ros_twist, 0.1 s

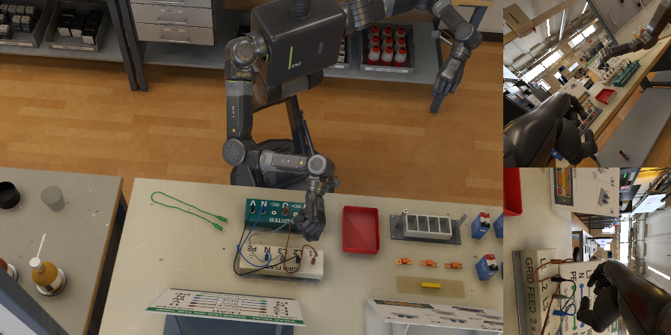R 597 -287 155, 13 -74 -66, 99 3 15, 10, tips 18 29 106, 18 65 108, 6 43 75, -10 40 66, -21 39 59. L 361 348 251, 24 -35 -91, -52 74 -42, 10, tips 17 -29 106, 18 -65 107, 7 -43 74, -10 -40 66, -21 -39 59. Base. Camera 1189 -743 1716, -48 23 -85, 42 91 1

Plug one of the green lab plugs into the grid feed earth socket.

right_twist: {linear: {x: -0.108, y: -0.072, z: 0.011}, angular: {x: 0.62, y: -0.18, z: -0.31}}
right_gripper: {position: 0.010}
right_thumb: {thumb_x: 0.000, thumb_y: 0.000, thumb_z: 0.000}
right_index: {index_x: 0.000, index_y: 0.000, index_z: 0.000}
right_middle: {middle_x: 0.000, middle_y: 0.000, middle_z: 0.000}
right_ring: {ring_x: 0.000, ring_y: 0.000, ring_z: 0.000}
right_little: {little_x: 0.000, little_y: 0.000, little_z: 0.000}
left_twist: {linear: {x: 0.000, y: 0.000, z: 0.000}, angular: {x: 0.00, y: 0.00, z: 0.00}}
left_gripper: {position: 0.010}
left_thumb: {thumb_x: 0.000, thumb_y: 0.000, thumb_z: 0.000}
left_index: {index_x: 0.000, index_y: 0.000, index_z: 0.000}
left_middle: {middle_x: 0.000, middle_y: 0.000, middle_z: 0.000}
left_ring: {ring_x: 0.000, ring_y: 0.000, ring_z: 0.000}
left_little: {little_x: 0.000, little_y: 0.000, little_z: 0.000}
cmd_vel: {linear: {x: 0.000, y: 0.000}, angular: {z: 0.00}}
